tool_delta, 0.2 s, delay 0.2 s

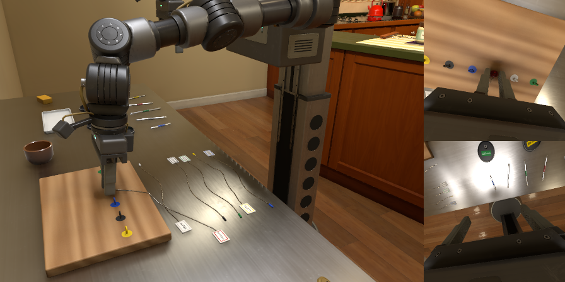R -115 164 1029, 0 100 0, -43 0 90, 110. L -210 375 610, -11 99 -5, -44 0 90, 20. Camera 410, 0 41 91, 100 0 0

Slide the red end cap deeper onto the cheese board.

R500500500500500500500 L511500502500502500500
